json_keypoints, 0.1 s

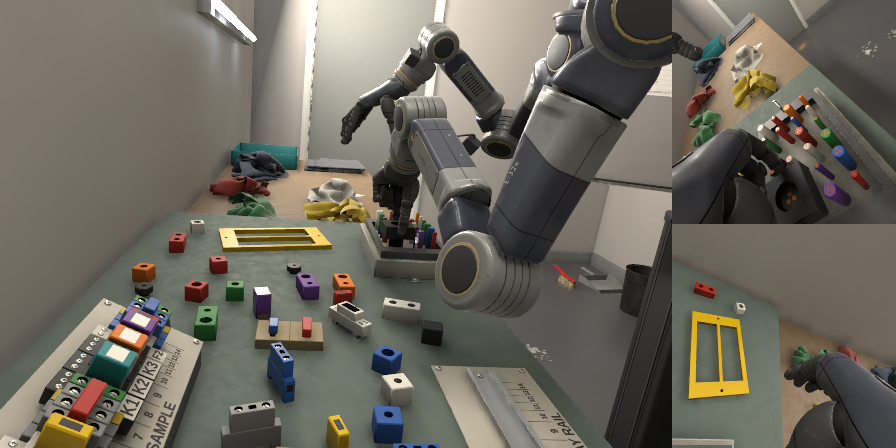R 459 -229 1074, 0 0 -100, 100 0 0, 96, tips 15 -12 123, 21 106 124, 4 106 125, -13 107 122, -28 104 102. L 354 -107 938, 0 -1 -100, -42 91 -1, 32, tips 15 -14 124, 15 -78 125, 6 -45 63, -10 -43 56, -22 -42 51. Base. Camera 183 762 1179, 31 -91 -28, -94 -34 8
{"right": {"points": [458.8, -229.3, 1193.7, 400.5, -229.0, 1073.8, 516.5, -229.0, 1073.6], "thumb": [14.9, -12.0, 123.1], "index": [21.1, 105.6, 124.2], "middle": [3.9, 106.3, 125.3], "ring": [-12.6, 106.7, 121.6], "little": [-28.2, 104.3, 102.2]}, "left": {"points": [353.6, -106.7, 1058.2, 343.2, -83.7, 938.0, 365.0, -131.2, 938.4], "thumb": [14.9, -14.2, 124.4], "index": [15.3, -78.3, 125.5], "middle": [6.2, -44.7, 62.7], "ring": [-10.0, -43.4, 55.5], "little": [-22.0, -42.0, 50.8]}, "base": [0.0, 0.0, 0.000]}

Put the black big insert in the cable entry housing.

{"right": {"points": [458.8, -229.4, 1193.6, 400.6, -229.2, 1073.7, 516.6, -229.2, 1073.5]}, "left": {"points": [354.0, -106.8, 1048.5, 346.8, -90.6, 928.4, 362.3, -124.2, 928.6], "thumb": [15.4, -26.2, 122.9], "index": [15.8, -66.8, 123.9], "ring": [-10.1, -43.6, 55.3], "little": [-21.7, -42.0, 50.8]}, "base": [-0.2, -0.2, 0.000]}
